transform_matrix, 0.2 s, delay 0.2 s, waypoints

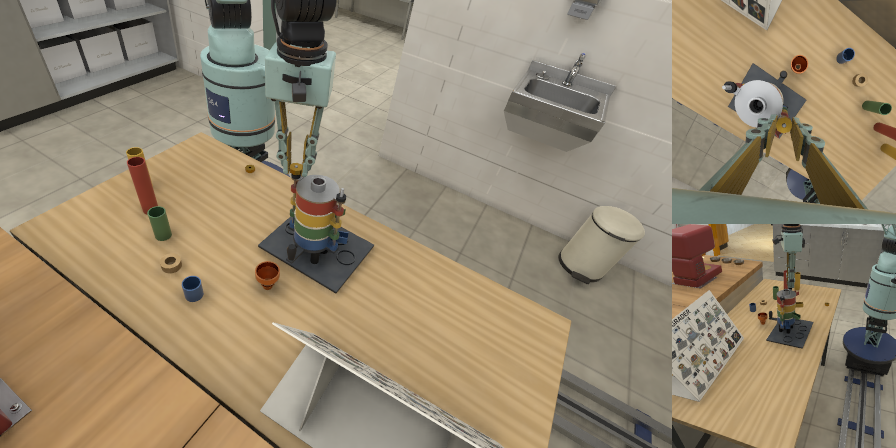R 556 706 269, 0 0 -100, 44 -90 0, 28. Base. Camera 1127 1112 774, -64 -32 -70, -54 83 11
matrix: 0.898 0.441 -0.001 0.556 0.441 -0.898 0.000 0.706 -0.001 -0.001 -1.000 0.269; gripper: 0.028
base: 0.000 0.000 0.000

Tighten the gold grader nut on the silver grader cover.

matrix: 0.980 -0.197 -0.001 0.558 -0.197 -0.980 0.001 0.707 -0.001 -0.001 -1.000 0.268; gripper: 0.018
base: 0.000 -0.001 0.000
